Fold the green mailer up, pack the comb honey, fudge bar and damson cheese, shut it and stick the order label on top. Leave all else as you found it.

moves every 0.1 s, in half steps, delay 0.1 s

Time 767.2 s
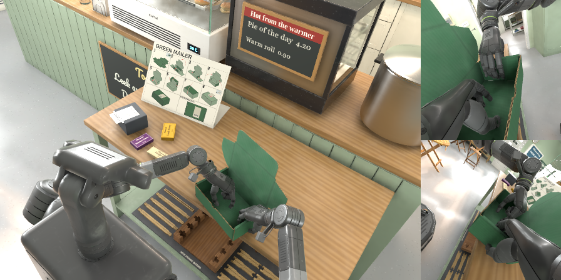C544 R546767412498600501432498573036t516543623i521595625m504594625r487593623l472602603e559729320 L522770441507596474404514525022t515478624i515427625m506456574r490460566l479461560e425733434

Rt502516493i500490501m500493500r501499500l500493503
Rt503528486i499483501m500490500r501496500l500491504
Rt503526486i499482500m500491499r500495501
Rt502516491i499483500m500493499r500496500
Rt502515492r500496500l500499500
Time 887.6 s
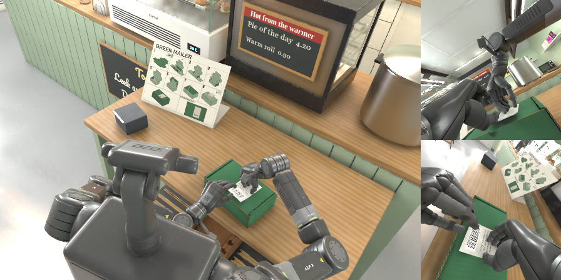C544 R545751447505599491453510588024t515528624i521567626m504566625r487566622l473569609e586716362 L528745437565547560473588460010t515470624i515433626m507457574r490460566l478461560e415736425

R482506478496508499500 L435478481
R468506469496504499500i501506501 L422472502e427472508
R457508461i501503500m501501500 L414470521e416456513
R456508456i501500500m501499500 L412468533e408446510
R471508453i501498500 L413470537e404442501
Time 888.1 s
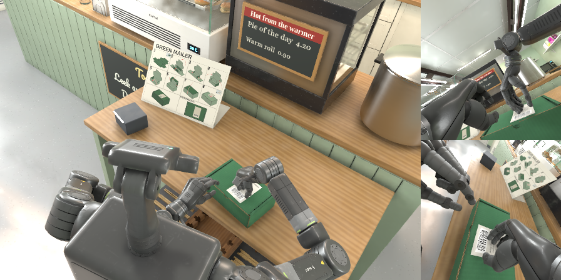C544 R539751441504599490458511590029t515528624i521573627m504570627r487566622l473569609e587718360 L510739437565547559473588460010t515470624i515433626m507457574r490460566l478461560e400731426

R491508453i501497499m500498499 L417470536e409440494
R517506467i500496499m500498499 L447482522
R537504487i500495499m499497499
R549502512i500495500 L502498500
R551502529i500496500
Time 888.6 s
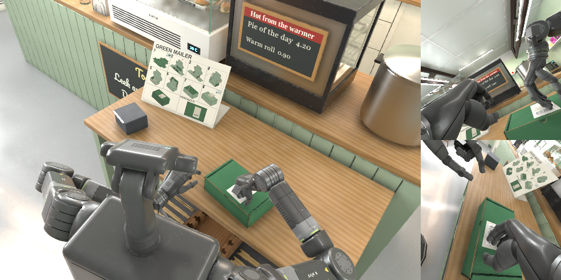C544 R540752434505599490457511590025t515528624i522568626m504567626r487566622l473569609e589718354 L496734442565547559473588460010t515470624i515433626m507457574r490460566l478461560e383720425

R549500539i499498500
R549500541
R547500538
R543500539m501501500
R520500543i500502500m501502500
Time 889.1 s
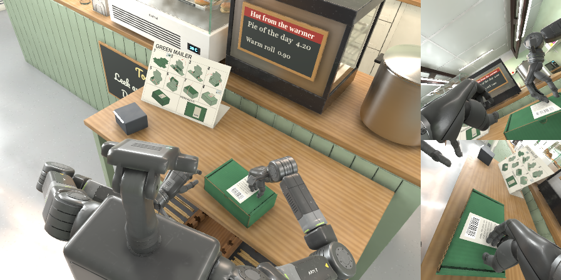C544 R552751444504599489457512590021t515528624i521563625m504565625r487566622l473569609e589716357 L496734443565547559473588460010t515470624i515433626m507457574r490460566l478461560e383720425

R495500546i500503500
R472500547m500502501
R463500541i500504501
R456502517i500504501m499502501
R453502490i500505502 L498498498
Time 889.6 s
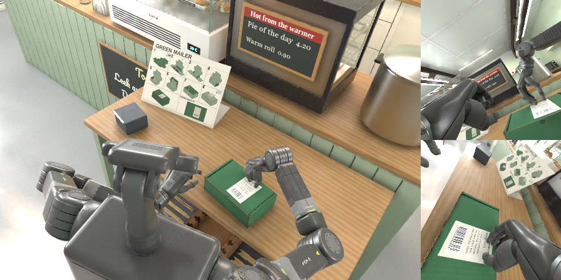C544 R548751455505599489458512590022t515528624i521564625m504566625r487566622l473569609e583715367 L496734443565547559473588460010t515470624i515433626m507457574r490460566l478461560e383721425

R451504470
R451504459i501504501
R454506456
R454506456m500499500
R454506456e504508489
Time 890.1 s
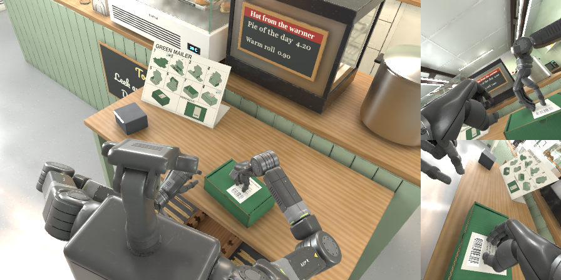C544 R537751448505599490458511590025t515528624i521568626m504567626r487566622l473569609e582717366 L496734443565547559473588460010t515470624i515433626m507457574r490460566l478461560e383720425

R456502456i500501500
R475490464
R497472473498500500500
R525454468i500498500
R538446453
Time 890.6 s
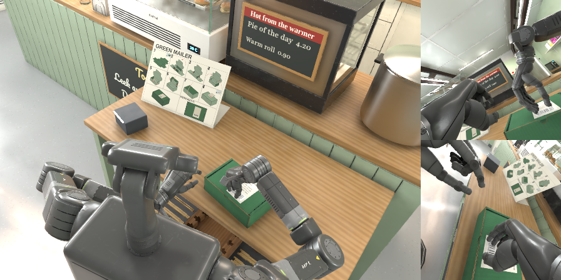C544 R531748440505599489458512590025t515528624i521568626m504566626r487566622l473569609e584718364 L496734443565547559473588460010t515470624i515433626m507457574r490460566l478461560e383721425

R547444442
R542448443
R528466465
R511486486
hold
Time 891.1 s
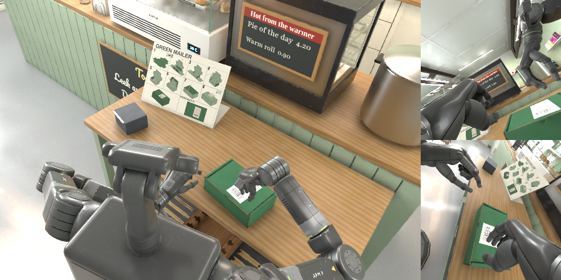C544 R540737428505599489458512590023t515528624i521566626m504566626r487566622l473569609e593712354 L496734442565547559473588460010t515470624i515433626m507457574r490460566l478461560e383721425

hold
R498498500
hold
hold
L501498496
hold
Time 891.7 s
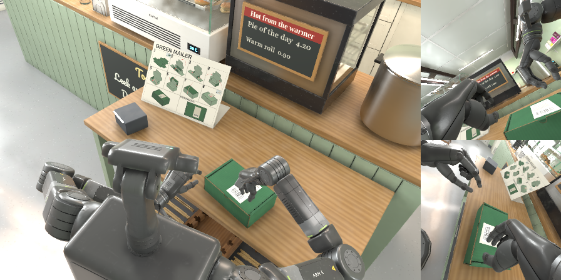C544 R540737429505599489458512590023t515528624i521566626m504566626r487566622l473569609e593712354 L496734443565547559473588460010t515470624i515433626m507457574r490460566l478461560e383721425

hold
L498498498
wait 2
R505482464t500494501i500505500m500505500r500506500l500505500
R510466431t500488501i500511500m500511500r500511500l500511500
R514456411t500489500r500510500
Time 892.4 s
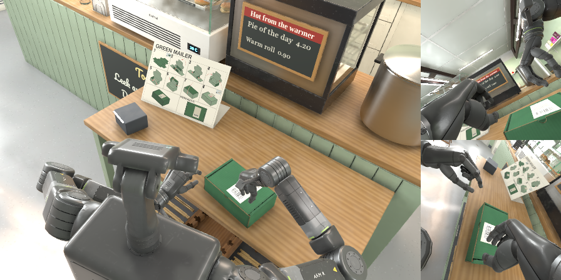C544 R541735425505599489458512590029t515525625i521569626m504569626r487570622l473572609e594712353 L496734442565547559473588460010t515470624i515433626m507457574r490460566l478461560e383721425

R515458407r500506500
R514458409 L500498498
R513462417
R507474446
R502490478
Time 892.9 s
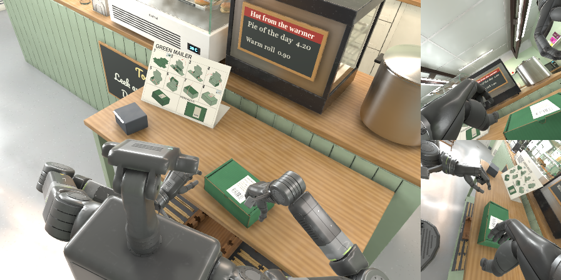C544 R544725403505599490458512590046t515516624i521577626m504577626r487578622l473580609e602705336 L496734442565547559473588460010t515470624i515433626m507457574r490460566l478461560e383721425

hold
hold
hold
hold
hold
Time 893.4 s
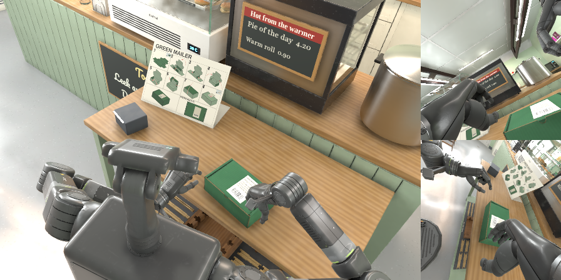C544 R544725402505599489458512590046t515516624i521577626m504577626r487578622l473580609e602704334 L496734442565547559473588460010t515470624i515433626m507457574r490460566l478461560e383721425

hold
hold
hold
hold
hold
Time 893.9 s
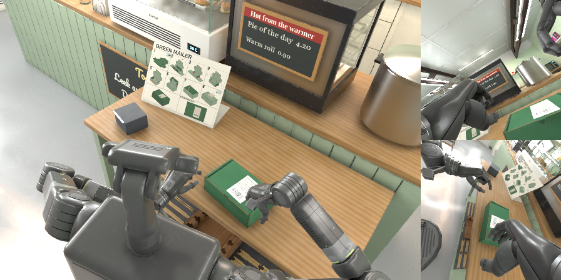C544 R544725402505599489458512590046t515516624i521577626m504577626r487578622l473580609e602704334 L496734442565547559473588460010t515470624i515433626m507457574r490460566l478461560e383721425

done
